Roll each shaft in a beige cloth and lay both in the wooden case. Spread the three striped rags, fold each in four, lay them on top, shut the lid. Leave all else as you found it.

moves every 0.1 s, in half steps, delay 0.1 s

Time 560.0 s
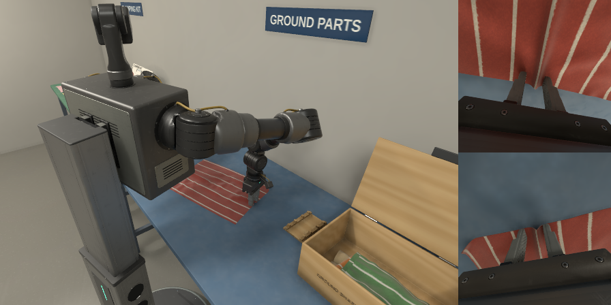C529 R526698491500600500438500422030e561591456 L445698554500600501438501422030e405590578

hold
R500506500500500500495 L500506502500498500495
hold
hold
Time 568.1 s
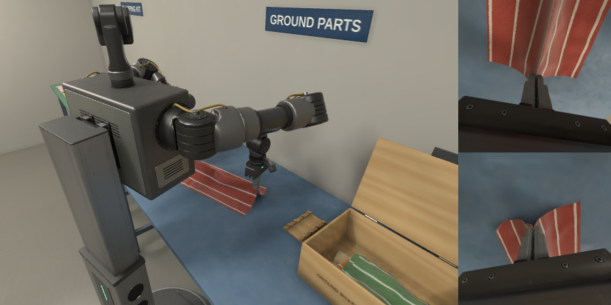C529 R529679494499600500438500421002e563577456 L448679557500600500438501421002e403575580

R517444519 L515444519
R517444519 L517444521
R518448524 L518448524
R520452526 L520452526
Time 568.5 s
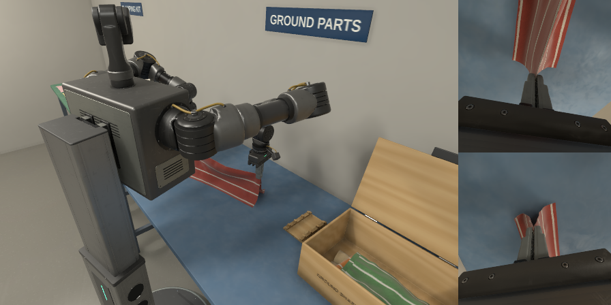C529 R532667498499600500438500421002e563569455 L451667561500600500438500422002e402567580

R523458529 L521458528
R525464531 L523464531
R523472529 L523472529
R518478524 L520476524
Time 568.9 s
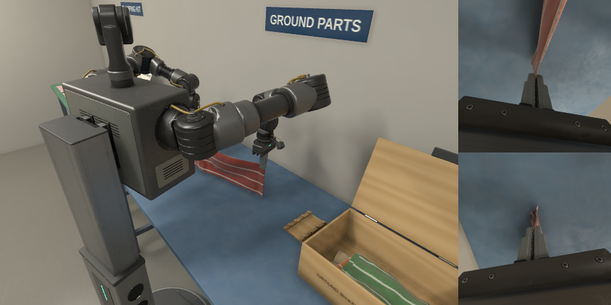C529 R537659504499600500438499421002e563563455 L455659567500600500438500421002e403561579

R510486514 L512486514
hold
hold
hold
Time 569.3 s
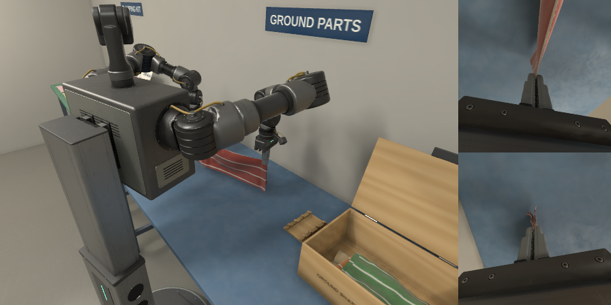C529 R538657506499600500438499421002e562561456 L458657570500600500438500421002e404559579

hold
hold
hold
hold
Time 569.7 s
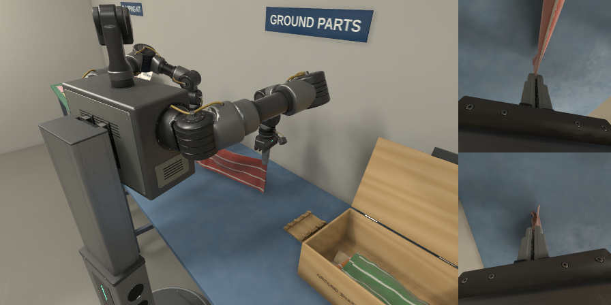C529 R538657506499600500438500421002e562561456 L457657570500600500438500421002e404559579

R500500500
hold
hold
hold
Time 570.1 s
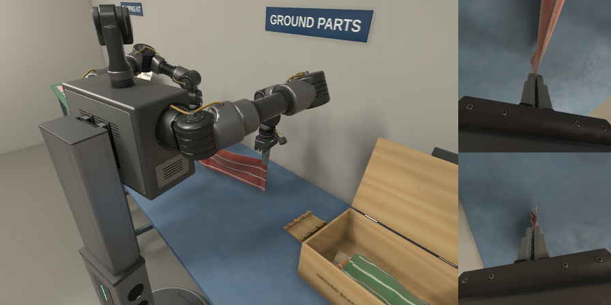C529 R538657506499600500438500421002e562561456 L457657570500600500438500421002e404559579

hold
hold
hold
hold
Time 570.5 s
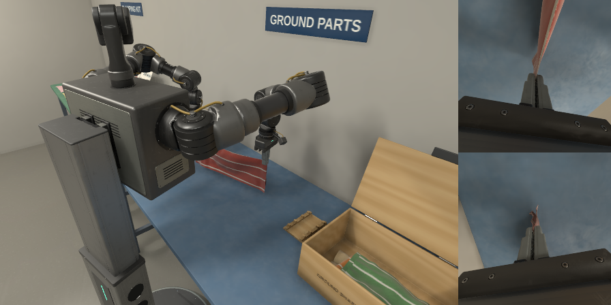C529 R538657506499600500438500421002e562561456 L457657570500600500438500421002e404559579

hold
hold
hold
hold
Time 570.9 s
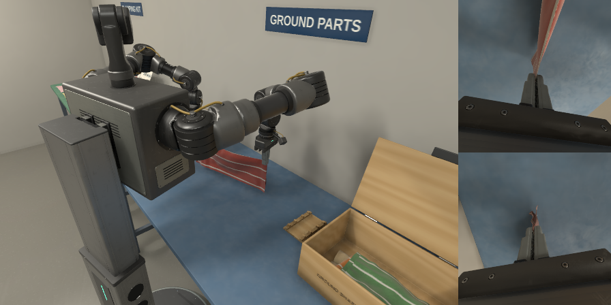C529 R538657506499600500438500421002e562561456 L457657570500600500438500421002e404559579

hold
R497512493 L495512495
R492524488e502512500 L492524488
R487536481e502518500 L487536483
R482536478 L483536479
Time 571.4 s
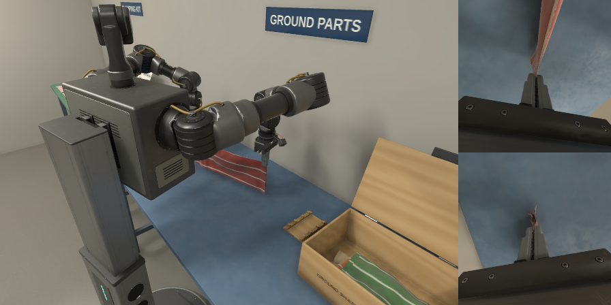C529 R538659505499600500438499421002e562563456 L457659569500600500438500421002e404561579

R477534471 L477534471
R475526469 L473526467e493512503
R472522463 L470522462
R470520462 L470518462
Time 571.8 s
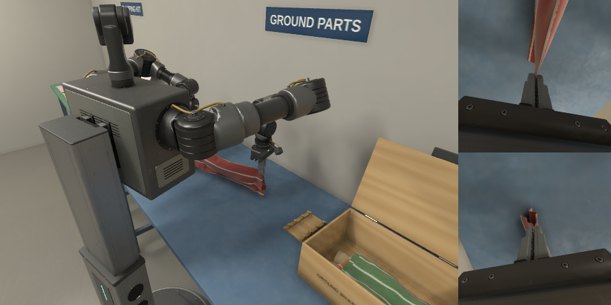C529 R534666500500600500438500421002e563567456 L453666564500600500438500421002e403565580

R470520462 L471520460
R470524462502500498500 L470524462502500498500
R472528464505500497500 L472530464505500497500
R472532464507500495500 L473532467507500495500
